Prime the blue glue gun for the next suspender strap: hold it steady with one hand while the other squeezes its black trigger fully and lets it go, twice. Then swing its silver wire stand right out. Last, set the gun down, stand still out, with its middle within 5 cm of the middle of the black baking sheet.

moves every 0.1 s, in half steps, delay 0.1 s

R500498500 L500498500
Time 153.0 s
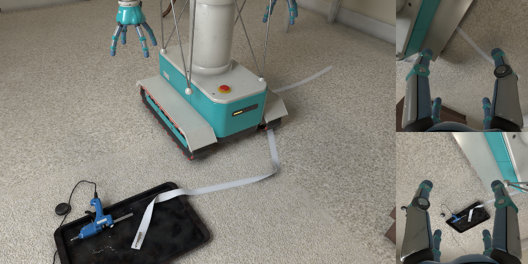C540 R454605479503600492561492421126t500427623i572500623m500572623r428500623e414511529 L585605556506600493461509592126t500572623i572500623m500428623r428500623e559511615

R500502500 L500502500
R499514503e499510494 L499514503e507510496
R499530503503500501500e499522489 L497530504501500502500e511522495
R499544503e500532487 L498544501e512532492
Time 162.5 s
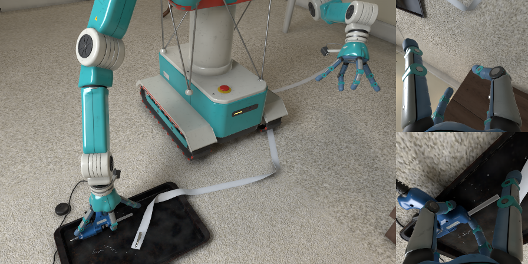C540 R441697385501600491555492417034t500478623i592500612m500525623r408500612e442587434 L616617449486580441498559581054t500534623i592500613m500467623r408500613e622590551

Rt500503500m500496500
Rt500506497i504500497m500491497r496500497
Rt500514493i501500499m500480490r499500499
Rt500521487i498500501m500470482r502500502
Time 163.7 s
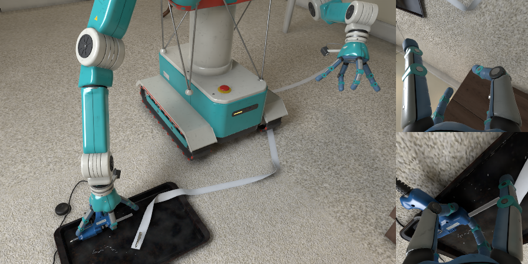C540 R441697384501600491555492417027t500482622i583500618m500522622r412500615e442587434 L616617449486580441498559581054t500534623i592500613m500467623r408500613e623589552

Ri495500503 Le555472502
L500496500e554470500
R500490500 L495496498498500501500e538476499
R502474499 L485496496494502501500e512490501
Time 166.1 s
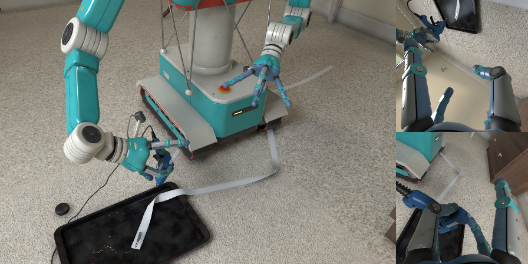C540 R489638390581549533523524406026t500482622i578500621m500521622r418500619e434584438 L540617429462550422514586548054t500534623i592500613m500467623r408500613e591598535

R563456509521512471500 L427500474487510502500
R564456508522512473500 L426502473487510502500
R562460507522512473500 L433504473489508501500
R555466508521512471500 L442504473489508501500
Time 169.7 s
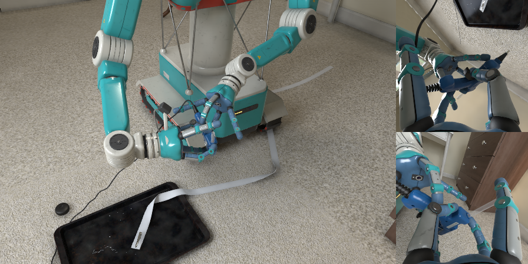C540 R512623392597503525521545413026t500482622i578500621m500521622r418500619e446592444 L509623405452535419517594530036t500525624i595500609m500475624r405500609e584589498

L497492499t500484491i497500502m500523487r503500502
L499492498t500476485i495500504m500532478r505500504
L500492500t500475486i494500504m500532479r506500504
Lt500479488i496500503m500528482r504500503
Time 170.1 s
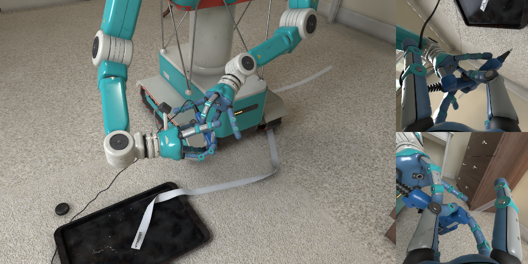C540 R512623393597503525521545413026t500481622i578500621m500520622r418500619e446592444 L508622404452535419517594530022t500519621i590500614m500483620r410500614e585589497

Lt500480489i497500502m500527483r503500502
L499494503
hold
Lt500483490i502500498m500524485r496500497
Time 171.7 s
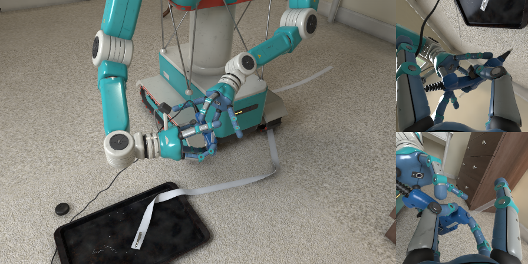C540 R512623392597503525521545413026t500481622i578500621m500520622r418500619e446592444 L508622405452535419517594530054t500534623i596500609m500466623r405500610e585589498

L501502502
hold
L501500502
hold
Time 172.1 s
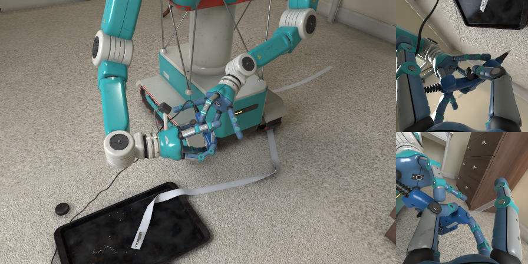C540 R512623392597503525521545413026t500481622i578500621m500520622r418500619e446592444 L509623405452535419517594530054t500533623i596500609m500466623r405500610e584590498

hold
Lt500492500m500508500r499500499
L500496500t500488500m500512500
L497494499t500488500m500512500
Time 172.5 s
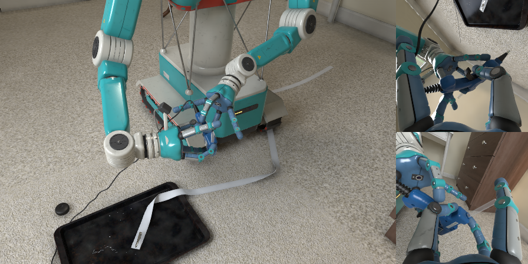C540 R512623392597503525521545413026t500481622i578500621m500520622r418500619e446592444 L509623405452535419517594530047t500530623i596500609m500469623r405500610e584590498

Lt500493500m500512500
L497492499t500494497i499500501m500508496r499500499
L499490498t500485492i496500504m500520489r501500501
Lt500476486i495500504m500530480r504500503
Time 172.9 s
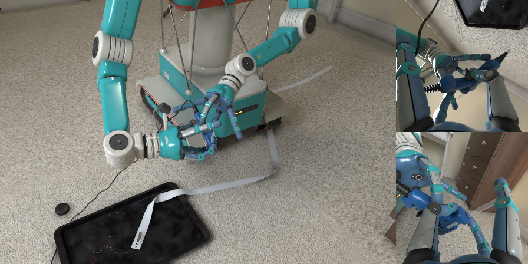C540 R512623392597503525521545413026t500481622i578500621m500520622r418500619e446592444 L508622405452535419517594530034t500525624i596500609m500478623r406500610e584589498

L498494501i495500504r506500505
L498494501t500479489i493500505m500527483r506500505
Li496500503r505500504
Li497500502r504500503
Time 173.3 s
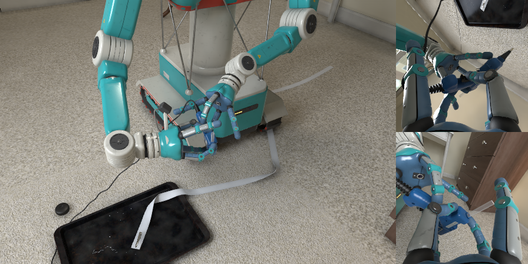C540 R512623393597503525521545413026t500481622i578500621m500520622r418500619e446592444 L508622404452535419517594530022t500518621i586500616m500483620r411500615e584589497

Lm500527483r503500502
Lt500483491i502500498m500524486r501500500
Lt500495497i504500497m500510495r496500497
Lt500510501i509500493m500491501r493500495
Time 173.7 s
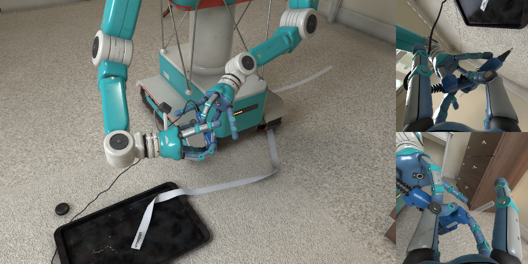C540 R512623393597503525521545413026t500481622i578500621m500520622r418500619e446592444 L508622404452535420517594530022t500518621i583500619m500483621r415500617e585589497

Lt500515502m500484503r491500493
Lt500514501m500483502r493500494
Lt500508500m500487501
Lt500505500m500495500
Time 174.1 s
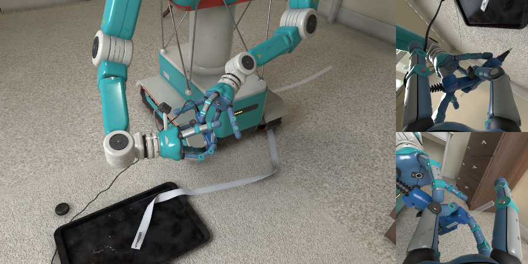C540 R512623392597503525521545413026t500481622i578500621m500520622r418500619e446592444 L508622404452535420517594530053t500534623i588500616m500468623r407500612e585589497

Lt500499500m500499500
Li505500496m500502500
L501500502t500497500
L501502502t500498500m500501500
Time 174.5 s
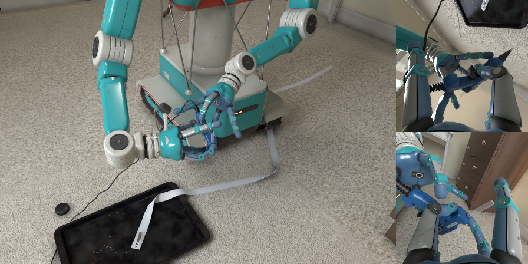C540 R512623392597503525521545413026t500481622i578500621m500520622r418500619e446592444 L508622404452534419517594530056t500535623i589500615m500466623r407500612e585589498

L501502502
L501500502i503500497
L501500502i503500497
L501502502
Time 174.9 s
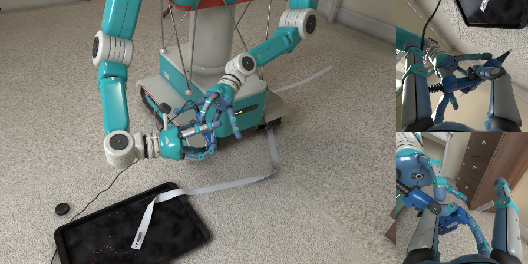C540 R512623392597503525521545413026t500481622i578500621m500520622r418500619e446592444 L508622405452534419517594530054t500534623i590500614m500466623r407500612e584589498

Li504500497
L502498504
L505496509
L511496512505502502500i503500497
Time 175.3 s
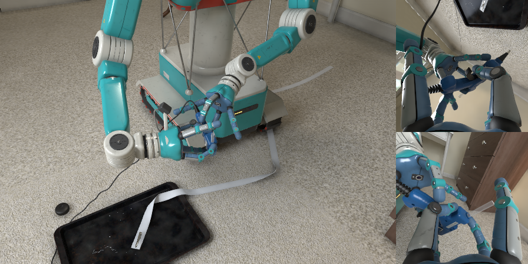C540 R512623392597503525521545413026t500481622i578500621m500520622r418500619e446592444 L509623405452535419517594530054t500533623i592500612m500466623r407500612e585590499

L516494514512508505500i503500497
L522498512520512508500i503500497
L522504509525516510500
L522508504528518511500i503500497
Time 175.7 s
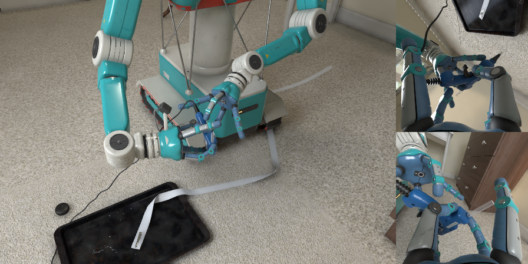C540 R512623392597503525521545413026t500481622i578500621m500520622r418500619e446592444 L512623408445541427515591539054t500533623i593500612m500466623r407500612e598586492

L523510502528518511500i503500497
L521514498528518511500
L521516496528518511500
L515516495530518510500
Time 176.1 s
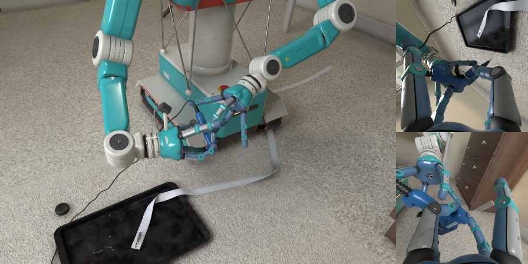C540 R512623392597503525521545413026t500481622i578500621m500520622r418500619e446592444 L517627409433549444514582555054t500533623i592500612m500466623r407500612e608574476

L512518494530516512500
L512516492528514511500
L509510491522514509500
L504502494516510505500
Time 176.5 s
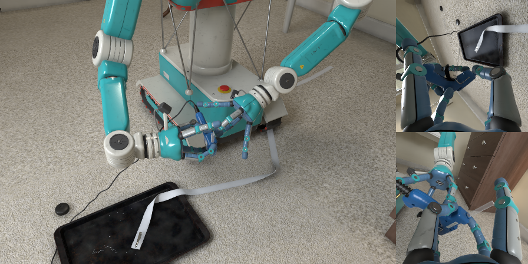C540 R512623392597503525521545413026t500481622i578500621m500520622r418500619e446592444 L519631407423553463515571569054t500533623i592500612m500466623r407500612e602555461

hold
hold
hold
hold
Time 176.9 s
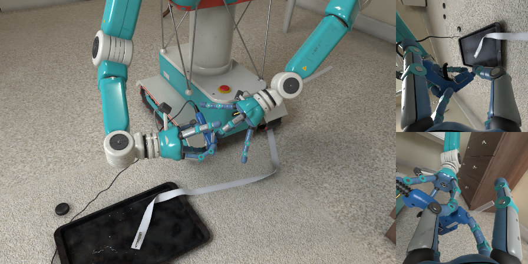C540 R512623392597503525521545413026t500481622i578500621m500520622r418500619e446592444 L519631407421553468516567572054t500533623i592500612m500466623r407500612e600552459

Le502506504
Le505510506
Le508512507
hold
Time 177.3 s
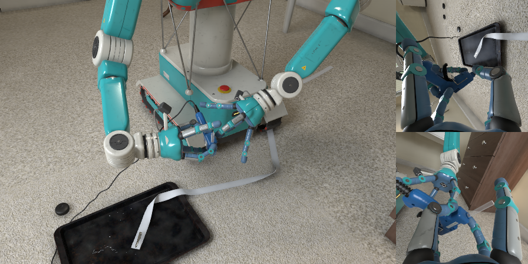C540 R512623392597503525521545413026t500481622i578500621m500520622r418500619e447592444 L519631407422553468516567572054t500533623i592500612m500466623r407500612e601554460

Le505512506
L496498500500502500500
L494502501501502502500
L489504501499504503500
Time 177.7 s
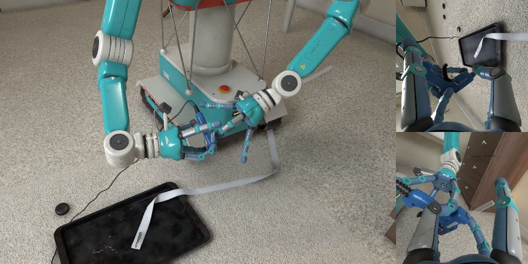C540 R512623392597503525521545413026t500481622i578500621m500520622r418500619e446592444 L519631407421553469517567572054t500533623i592500612m500466623r407500612e600555461

L487508502500504504500
L487508505
L488508506
L488508511500502500500
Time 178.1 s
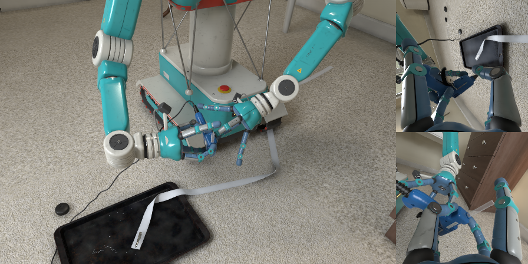C540 R512623392597503525521545413026t500481622i578500621m500520622r417500619e446592444 L516633408419551471516567572052t500533623i592500612m500468623r407500612e597558462

L491508513
L490506516m500499501
L490504516
L490506516
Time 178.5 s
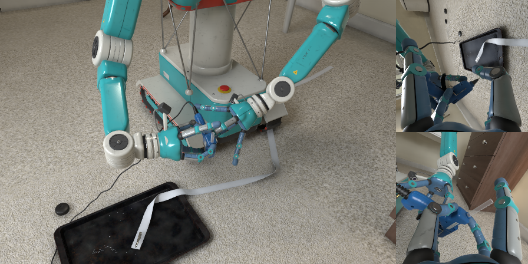C540 R512623392597503525521544413026t500481622i578500621m500520622r416500618e446592444 L514635410419551471517567572055t500533623i592500612m500465623r407500612e597559463

L490508516m500502500
L491510513
L495512512m500502500
L498514510
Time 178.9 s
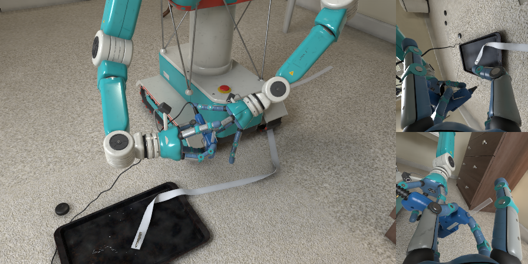C540 R512623392597503525521544413025t500481622i578500621m500520622r416500618e446592444 L513637413419551471517567572055t500533623i592500612m500466623r407500612e596562465

L500514509m500502500
L501514506
L503514505
L503516505
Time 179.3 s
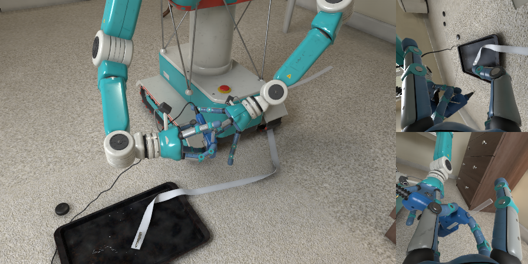C540 R512623392597503525521544413025t500481622i578500621m500520622r417500618e447592444 L513641415419551471517567572053t500533623i592500612m500467623r407500612e595564466

L505514502
L503510501
L503508501e495514512
L500502504
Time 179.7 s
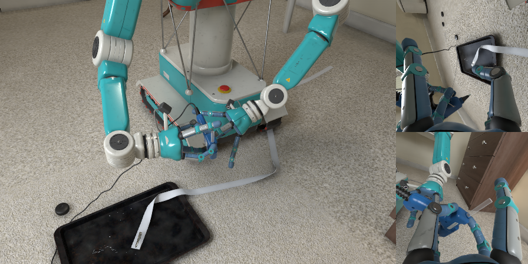C540 R512623392597503524521544413025t500482622i578500621m500520622r417500619e446592444 L513644415419551471517567572053t500533623i592500612m500467623r407500612e593567468

L501496506
L497490513
L499486516
L510484520m500499500
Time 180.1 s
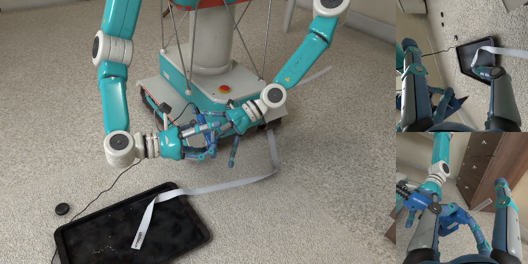C540 R512623392597503525521544413025t500482622i578500621m500520622r418500619e447592444 L513644417419551471517567572053t500533623i592500612m500467623r407500612e597567469

L521482523
Rm500471481r502500501 L523482520
L518486513
L508490507
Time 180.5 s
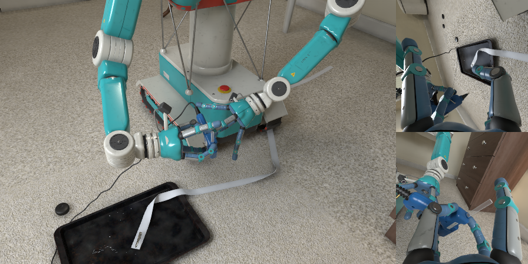C540 R512623392597503525521545413025t500482622i578500621m500520622r418500619e447592444 L517641421419551471517567572053t500533623i592500612m500467623r407500612e606566469

hold
hold
hold
R497496499492494502500 L506494504
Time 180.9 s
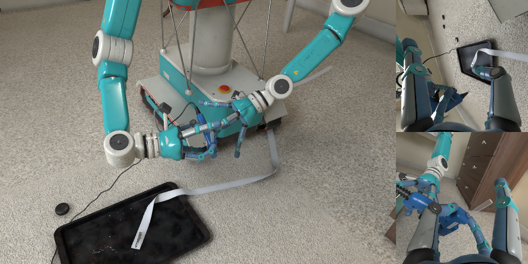C540 R512623392597503525521545413025t500482622i578500621m500520622r419500620e446592444 L518640422419551471517567572054t500533623i592500612m500467623r407500612e606566469

R493496495483488506500 L514490506
R487498491476484510500 L528486511
R479502490471482514500t500523486m500471482r502500501 L536480518t500504500m500496500
R474508488471480514500 L541476520t500512500m500488500
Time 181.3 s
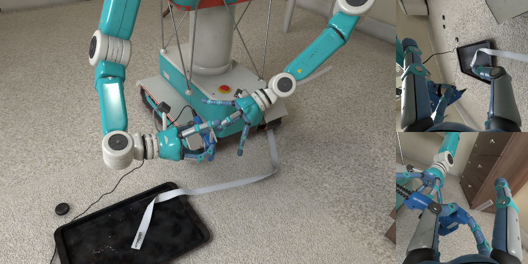C540 R510624391594512532527534410025t500482622i578500621m500520622r419500620e444589439 L522638424419551471517567572054t500533623i592500612m500466623r407500612e614564470

R470514488471478513500 L542474521t500520500m500480500
R468522489471478513500 L544476520t500523500m500474500
R468528489471480513500 L544478520t500527500m500472500
R469532491471480514500 L540478518t500521500m500478499r497500497
